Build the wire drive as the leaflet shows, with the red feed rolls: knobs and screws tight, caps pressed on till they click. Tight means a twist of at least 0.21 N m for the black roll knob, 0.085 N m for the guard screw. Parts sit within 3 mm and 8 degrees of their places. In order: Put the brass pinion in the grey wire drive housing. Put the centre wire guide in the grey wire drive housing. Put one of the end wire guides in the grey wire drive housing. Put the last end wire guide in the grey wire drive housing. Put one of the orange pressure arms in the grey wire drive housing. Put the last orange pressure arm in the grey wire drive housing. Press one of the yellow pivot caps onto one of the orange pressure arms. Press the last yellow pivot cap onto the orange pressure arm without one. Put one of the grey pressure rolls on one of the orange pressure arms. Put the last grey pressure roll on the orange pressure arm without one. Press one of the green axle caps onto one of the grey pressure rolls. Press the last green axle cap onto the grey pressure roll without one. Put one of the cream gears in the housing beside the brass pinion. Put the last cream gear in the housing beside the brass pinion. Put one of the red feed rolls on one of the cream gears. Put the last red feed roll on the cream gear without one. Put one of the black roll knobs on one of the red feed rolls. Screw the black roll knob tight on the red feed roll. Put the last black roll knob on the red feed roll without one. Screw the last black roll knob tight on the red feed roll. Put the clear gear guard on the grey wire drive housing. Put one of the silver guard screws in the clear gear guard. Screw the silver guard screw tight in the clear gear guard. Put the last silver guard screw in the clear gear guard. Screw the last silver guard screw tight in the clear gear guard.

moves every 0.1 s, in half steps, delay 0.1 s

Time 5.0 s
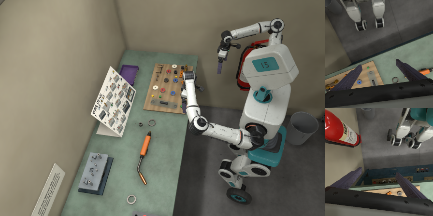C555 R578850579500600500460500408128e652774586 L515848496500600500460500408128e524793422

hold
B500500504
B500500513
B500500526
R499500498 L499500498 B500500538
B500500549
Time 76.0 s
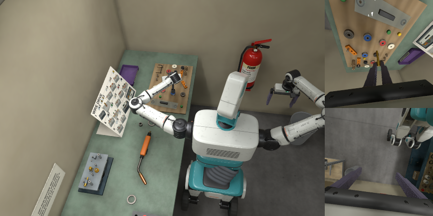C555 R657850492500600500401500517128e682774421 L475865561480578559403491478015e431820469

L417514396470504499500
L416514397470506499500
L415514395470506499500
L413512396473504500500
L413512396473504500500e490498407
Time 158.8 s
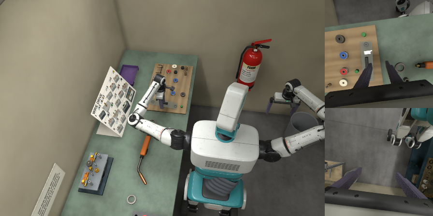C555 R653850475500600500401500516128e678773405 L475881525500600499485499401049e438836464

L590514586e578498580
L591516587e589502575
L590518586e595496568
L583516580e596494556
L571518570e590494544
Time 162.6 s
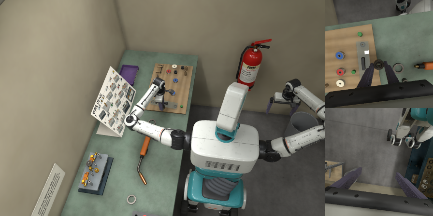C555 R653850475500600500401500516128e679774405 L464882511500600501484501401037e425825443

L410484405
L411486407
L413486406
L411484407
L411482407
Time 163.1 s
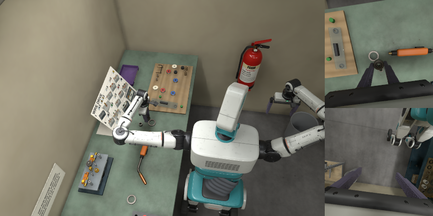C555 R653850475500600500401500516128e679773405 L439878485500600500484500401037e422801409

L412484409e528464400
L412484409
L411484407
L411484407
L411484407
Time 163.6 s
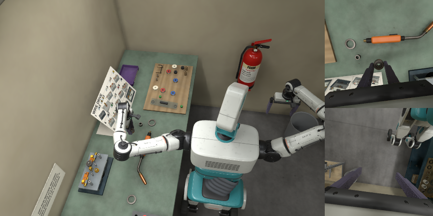C555 R653850475500600500401500516128e679773405 L415873459501600501484501401037e431794384

L409486408
L411486407
L412484409
L412484409
L411484407499500503500
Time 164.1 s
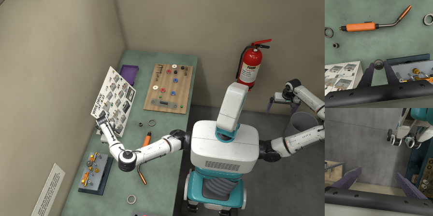C555 R653850475500600500401500516128e679773405 L390869433501600501484501401037e437795374

L409484408
L409484408
L410486410
L411486412
L420502421
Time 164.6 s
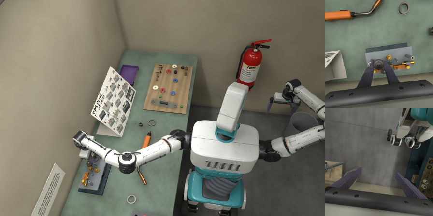C555 R653850475500600500401500516128e679773405 L365865407501600501484501401037e433799378

L433530434
L455546457
L478544482
L492528497
L499512503
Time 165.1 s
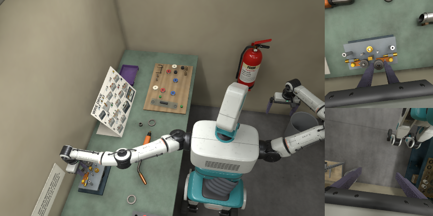C555 R653850475500600500401500516128e679773405 L353874394500600501484501401037e427807384

hold
hold
hold
L503498501
L504498500
hold
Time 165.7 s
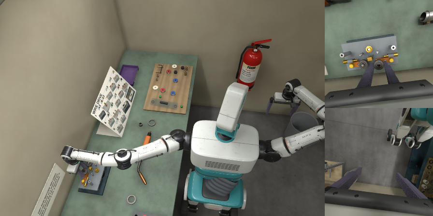C555 R653850475500600500401500516128e678773405 L353875394500600500484500401037e428807383

hold
L500502500
hold
L500504500
L501506502
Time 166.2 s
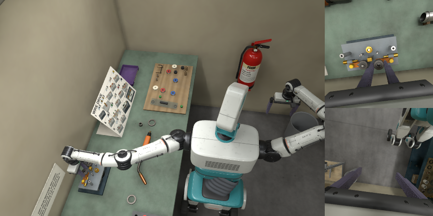C555 R653850475500600500401500516128e678773405 L353875394500600500484500401037e428807383

hold
hold
hold
L500512500
L500522500
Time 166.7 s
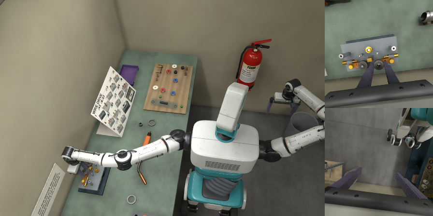C555 R653850475500600500401500516128e678773405 L353877394500600500484500401037e428808383

L500522500
L500516500
L500508500
hold
hold
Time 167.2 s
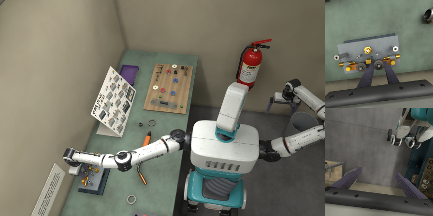C555 R653850475500600500401500516128e679773405 L353881394500600500484500401037e428810383

L500500500500500500514
L500500500500500500510
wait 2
L500488500
L500462500
L504436505
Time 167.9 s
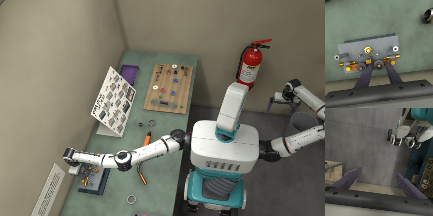C555 R653850475500600500401500516128e678773405 L353879394500600500484500401047e428808383

L511418513502502499500
L524432535502510499500
L545468565500520500500
L561498586500526500500e523476469
L568510596500528500500
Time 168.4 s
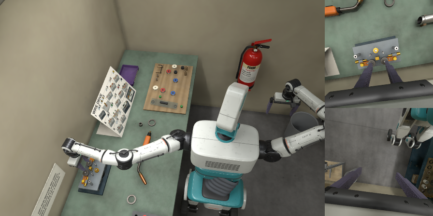C555 R653850475500600500401500516128e678773405 L361864405499600500474500403047e432799378

L573514601501528497500
L571516601501528497500
L571516601502530499500
L572516603502530499500
L571516601501528497500
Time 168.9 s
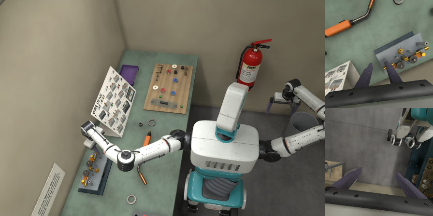C555 R653850475500600500401500516128e678773405 L382868435499600500446499416047e432798379

L571516601501528497500
L571516601502528499500
L570516600502528499500
L570514600502530499500
L571514601502530499500
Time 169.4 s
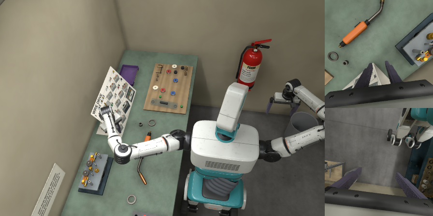C555 R653850475500600500401500516128e678773405 L400872461500600500427500432047e426799392

L570516600500528500500
L570516600500528500500
L570516600502528499500
L570514600502528499500
L570514600502528499500
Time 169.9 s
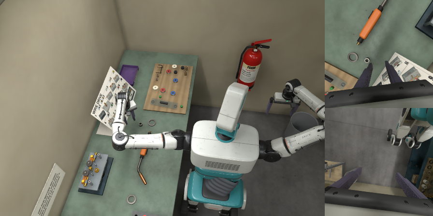C555 R653850475500600500401500516128e678773405 L420876489500600500411500455047e420808417

L568516600500528500500
L570516600500528500500
L571516601502528499500
L571514601503530501500e539550605
L570514600501530502500e551536606
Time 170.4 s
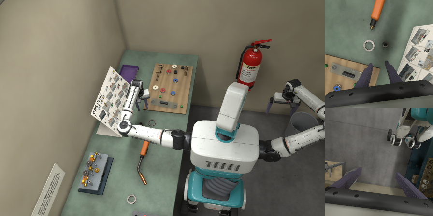C555 R653850475500600500401500516128e678773405 L439880517501600500402501481047e426826447

L570514600501528502500e561532599
L571516601503528501500e571524597
L566516597503528501500
L560518589503526501500
L546524569503520501500
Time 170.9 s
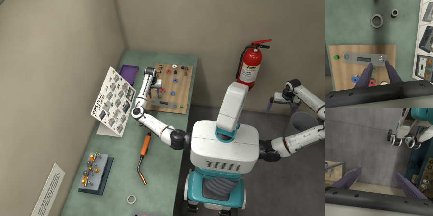C555 R653850475500600500401500516128e679773405 L460885547500600499401500510047e447831474

L526536541503510501500
L509534518503504501500
L498518505
hold
hold
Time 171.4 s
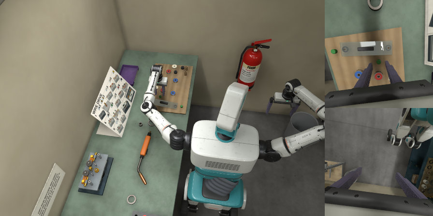C555 R653850475500600500401500516128e679773405 L464891552500600500401500516047e453833478

L500500500
L500510500
L502524499
L502532499
L500532500
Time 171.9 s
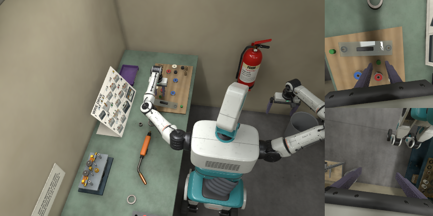C555 R653850475500600500401500516128e679773405 L464895552500600500401500516047e453834478

L500522500
hold
L500500500
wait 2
L500500500500500500460
L500500500500500500460
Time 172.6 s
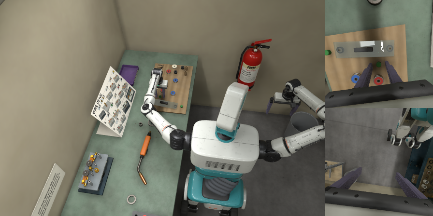C555 R653850475500600500401500516128e679773405 L464898552500600500401500516047e453836478

L500500500500500500460
L500500500500500500460
L500500500500500500478
hold
L498486496
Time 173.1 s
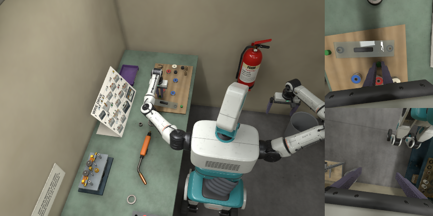C555 R653850475500600500401500516128e679773405 L464898552500600501401500516018e453836478

L495462494
L479448475500494500500
L454452442500480500500
L435464416499472498500e418484426
L427474402496470497500e417478411
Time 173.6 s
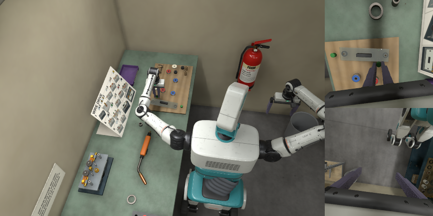C555 R653850475500600500401500516128e679773405 L455887541499600502400499503018e440832467

L424482397496468497500
L422482398497466499500
L422482398497466499500
L422482398497468499500
L422482398499468498500
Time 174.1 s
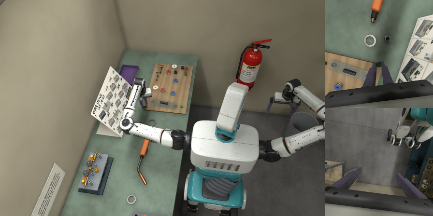C555 R653850475500600500401500516128e678773405 L433882512499600501404500472018e423821438

L422482398499468498500
L423480399499468498500
L423482399497468499500e503442405
L422482398498468501500e510456409
L423482399500468500500
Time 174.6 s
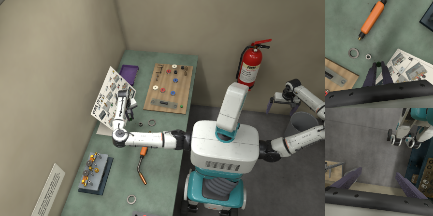C555 R653850475500600500401500516128e679773405 L412876484500600501417500444018e421804409

L423482399500468500500
L423482399498468501500
L423480399498468501500
L421480400498468501500
L421482400500468500500
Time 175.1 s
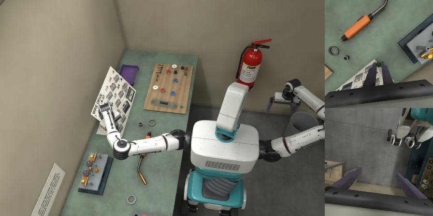C555 R653850475500600500401500516128e679773405 L388871452500600501441501419018e428797390

L422482398500468500500
L422482398498468501500
L423482399498468501500
L424482401498468501500
L424482401498468501500
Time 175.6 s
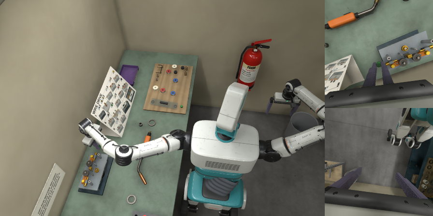C555 R653850475500600500401500516128e679773405 L368866427501600501467501406018e430796384

L430500409498472501500
L442530426496478502500
L460546453496484502500
L480544481
L494530496
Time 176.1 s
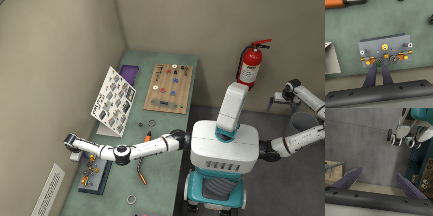C555 R653850475500600500401500516128e679773405 L355873410501600501485501401018e427803387

L500512500
L501502502
hold
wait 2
L503500501
L503504501
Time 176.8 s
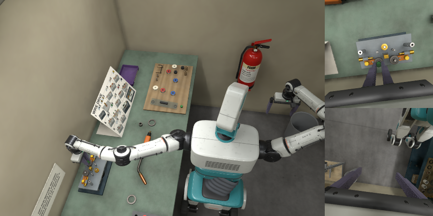C555 R653850475500600500401500516128e679773405 L356875410500600500484500401018e427804387

L500508500
L500512500
L500516500
L500518500
L500516500
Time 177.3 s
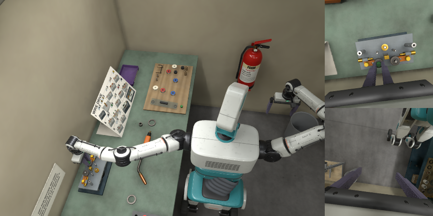C555 R653850475500600500401500516128e679773405 L356877410500600500484500401018e427805386

L501516502
hold
hold
L501506502
L501498502
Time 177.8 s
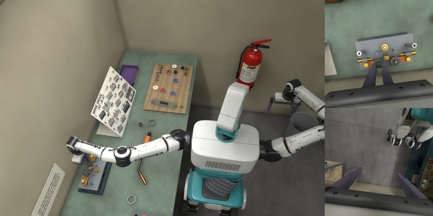C555 R653851475500600500401500516128e679773405 L356877410500600500484500401018e427805386

L501496502
hold
hold
hold
L501498502502500499515
L501498502502500499512
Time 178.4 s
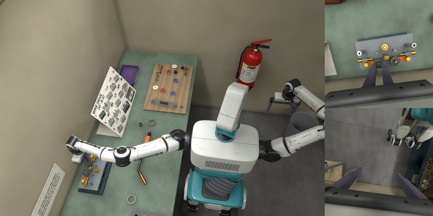C555 R653850475500600500401500516128e679773405 L356877410500600500484500401018e427805386

hold
L500498500
L499496498
L500476500
L506452504
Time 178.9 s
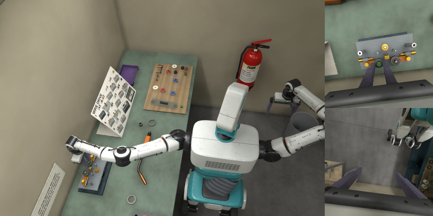C555 R653850475500600500401500516128e679773405 L356874410501600500484501401030e427804387

L526446521
L549456543
L571480561
L588504573500500500500
L593514579e521476479
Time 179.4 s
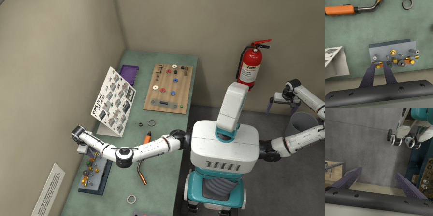C555 R653850475500600500401500516128e678773405 L371866423499600500484500401030e433796380

L594516581
L596516580
L596516580
L598516579
L598516579
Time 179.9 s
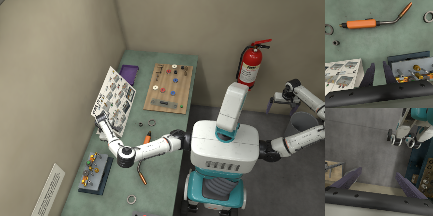C555 R653850475500600500401500516128e678773405 L398870445499600500484499401030e434791381

L596516580
L596516580
L598518579
L598516579
L597514578e470522567
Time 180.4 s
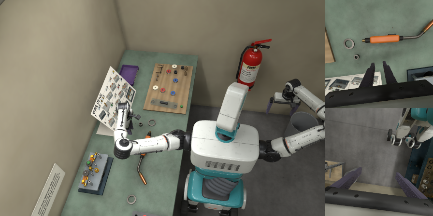C555 R653850475500600500401500516128e678773405 L425874467499600500484500401030e428791394

L594516577e468536577
L597516578
L597516578
L596516576
L598514575
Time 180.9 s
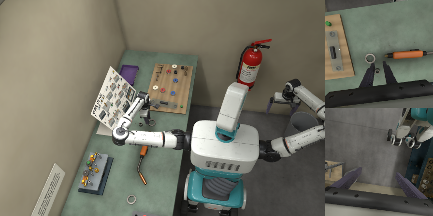C555 R653850475500600500401500516128e678773405 L454879491500600500484500401030e421806421

L598514575
L597516578
L599516577e554602623
L601516576e568574614
L600514574e575544606
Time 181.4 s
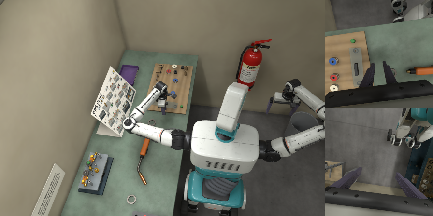C555 R653850475500600500401500516128e678773405 L479883510500600500485500401030e432835455

L599516572e574514593
L593516569e571502579
L580520559e564494565
L553532541502500499500e540498536
L526538521
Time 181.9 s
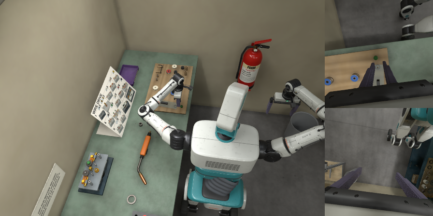C555 R653850475500600500401500516128e678773405 L501888527499600499485499401030e450837475

L510528506
hold
L500502500
hold
L500502500
L502514499
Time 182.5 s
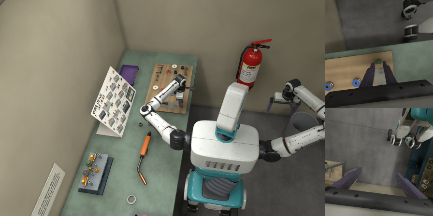C555 R653850475500600500401500516128e678773405 L503892528500600500485500401030e451838475

L503528496
L503530496
L502524499
L500514500
hold
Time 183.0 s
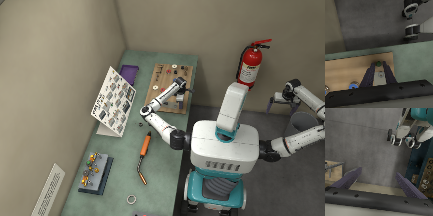C555 R653850475500600500401500516128e678773405 L503898527500600500484500401030e451841475

hold
hold
L500500500500500500470
hold
hold
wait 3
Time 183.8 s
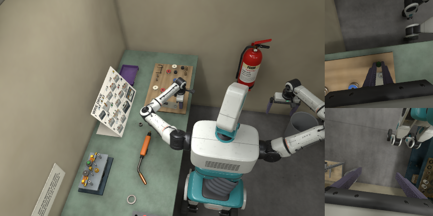C555 R653850475500600500401500516128e678773405 L503898527500600500484500401018e451841475

L500486500
L497460499
L480444485
L453444463
L427456444
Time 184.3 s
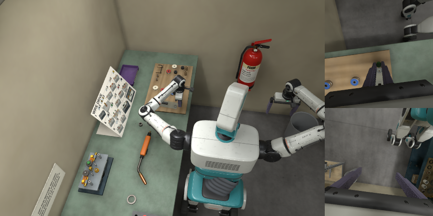C555 R653850475500600500401500516128e678773405 L498888524500600501484501401018e446837472

L410472432
L400484426
L398488422
L400486421
L401484423
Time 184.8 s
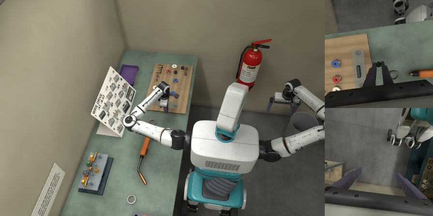C555 R653850475500600500401500516128e679773405 L471882503500600501484501401018e425825444

L402486421
L402486421
L402486421e496428376
L402484421
L404484420
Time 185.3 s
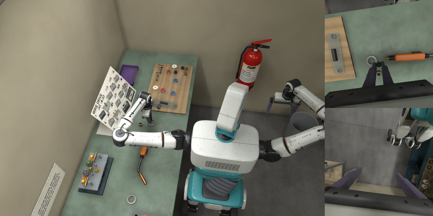C555 R653850475500600500401500516128e679773405 L444878481500600501484501401018e421804409

L406486419
L406486419
L405484417e534482417
L407484416e532494427
L407486416
